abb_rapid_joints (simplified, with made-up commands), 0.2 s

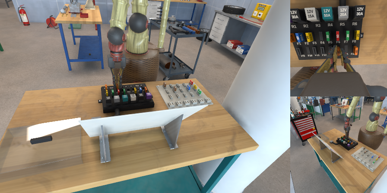R joints 22 -2 40 116 0 25 -30, 386 -145 74, 1 0 -100, 13 -99 0, 11. Torso joints 269. Camera 1174 -133 606, -77 16 -61, 13 99 9
MoveAbsJ [22.3,-2.2,40.5,116.1,0.0,25.0,-30.0], v10, fine, tool0;
g_MoveTo 10.6;
Set_torso [268.6];

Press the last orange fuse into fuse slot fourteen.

MoveAbsJ [22.3,-2.3,40.5,116.2,-0.1,24.9,-29.9], v10, fine, tool0;
g_MoveTo 19.9;
